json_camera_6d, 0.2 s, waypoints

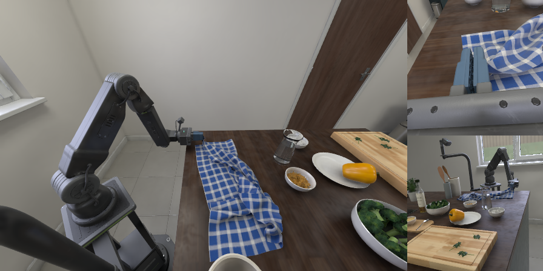R -14 3 708, 100 0 -1, -1 52 -86, 2. Camera 492, 0 -81 -59
{"arm": {"position": [-0.014, 0.003, 0.708], "rotation": [-0.001, -0.855, -0.519, -0.006, 0.519, -0.855], "gripper": 0.002}}

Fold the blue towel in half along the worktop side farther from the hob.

{"arm": {"position": [-0.015, 0.002, 0.707], "rotation": [-0.023, -0.850, -0.526, -0.008, 0.526, -0.850], "gripper": 0.004}}
